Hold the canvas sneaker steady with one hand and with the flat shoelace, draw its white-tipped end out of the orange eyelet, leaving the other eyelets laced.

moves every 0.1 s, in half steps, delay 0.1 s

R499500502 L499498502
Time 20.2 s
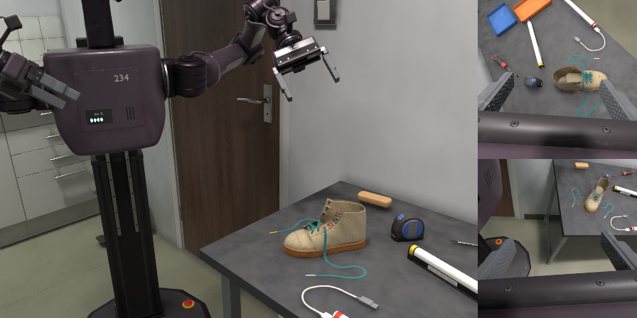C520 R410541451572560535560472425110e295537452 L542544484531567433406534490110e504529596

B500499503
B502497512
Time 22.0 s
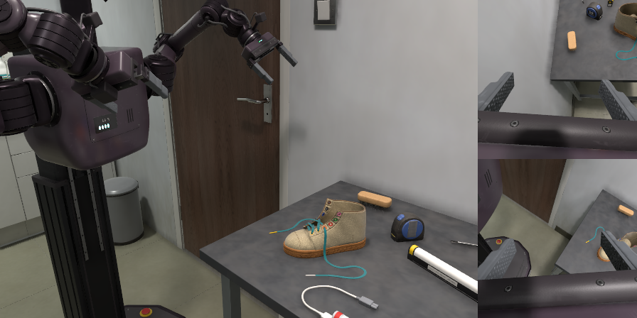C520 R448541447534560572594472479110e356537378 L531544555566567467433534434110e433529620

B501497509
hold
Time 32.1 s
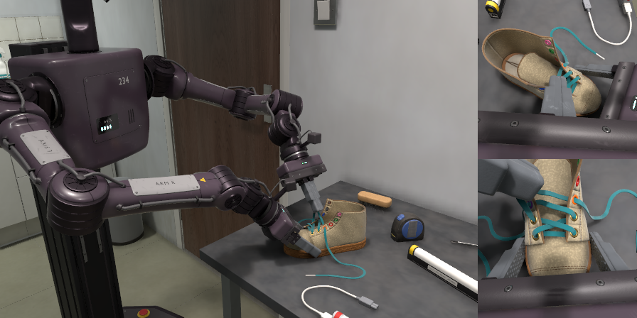C520 R538632456573567513518500402080e427572400 L542612461533577445414500449000e499570571

L487470577
L488472576
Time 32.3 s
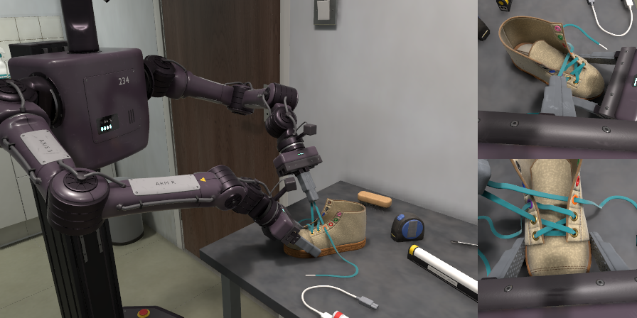C520 R538632456573567513518501402080e427572400 L541609469533577445414500449000e496567578

L488476569
L490482551
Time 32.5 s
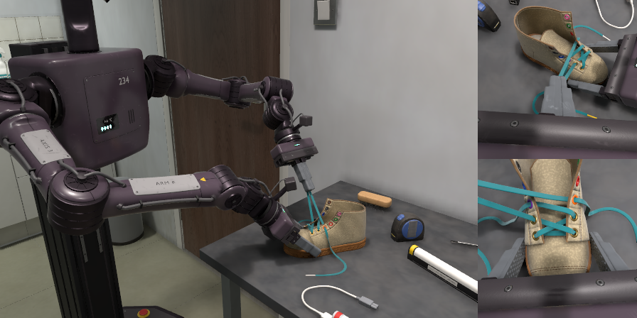C520 R538632456573567513518500402080e427572400 L540606478533577445414500449000e493563586

L492488532
L495492515
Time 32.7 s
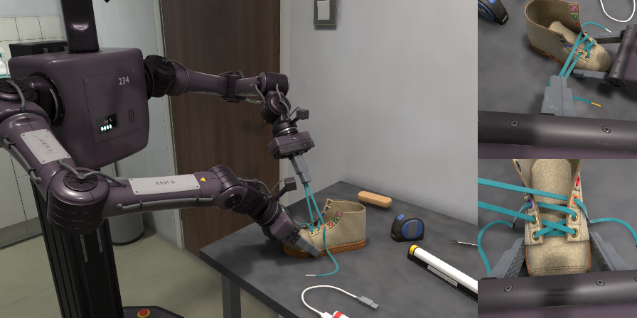C520 R538632456573567513518500402080e427572400 L539604484533577445414500449000e490560592

hold
hold
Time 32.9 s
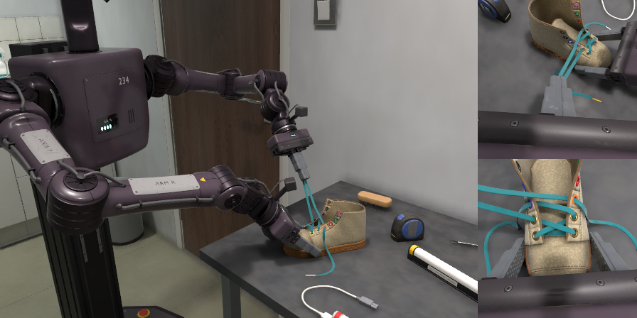C520 R538632456573567514518501402080e427572400 L539603486533577445414500449000e489559593

hold
hold
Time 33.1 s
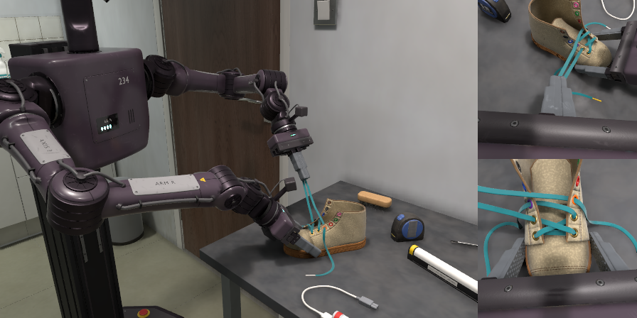C520 R538632456573567513518501402080e427572400 L539603486533577445414500449000e489559593

hold
hold
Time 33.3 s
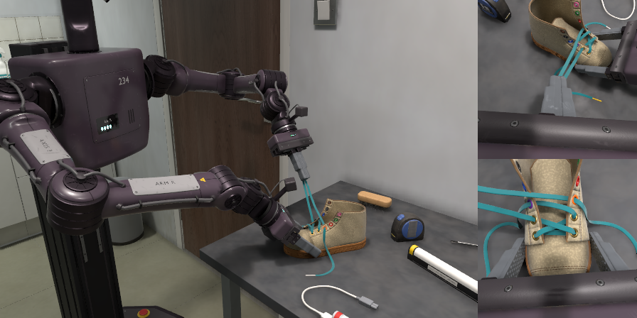C520 R538632456573567513518501402080e427572400 L539603486533577445414500449000e489559593

hold
hold
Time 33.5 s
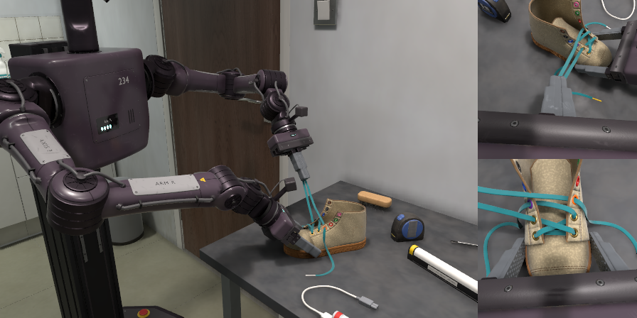C520 R538632456573567513517500402080e427572400 L539603486533577445414500449000e489559593

hold
hold
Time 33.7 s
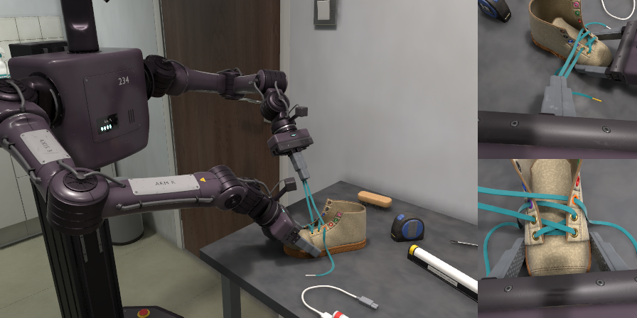C520 R538632456573567513517500402080e427572400 L539603486533577445414500449000e489559593

hold
hold
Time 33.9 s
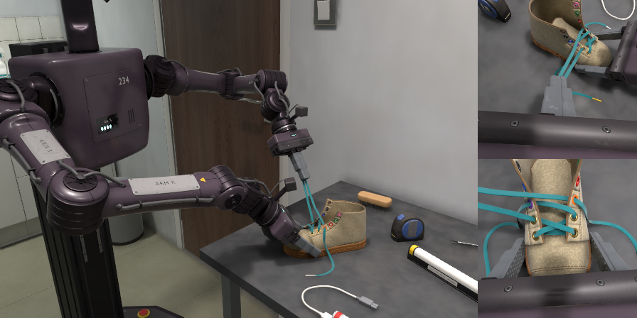C520 R538632456573567513517500402080e427572400 L539603486533577445414500449000e489559593

hold
hold
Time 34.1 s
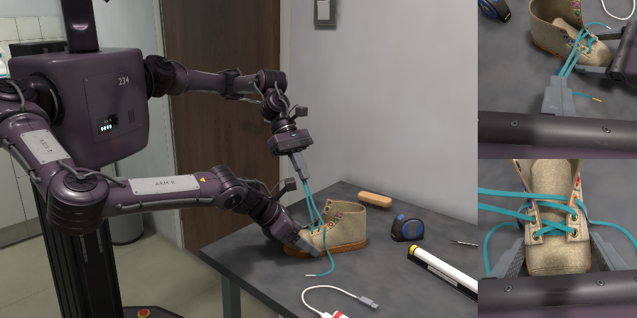C520 R538632456573567513517500402080e427572400 L539603486533577445414500449000e489559593

hold
hold
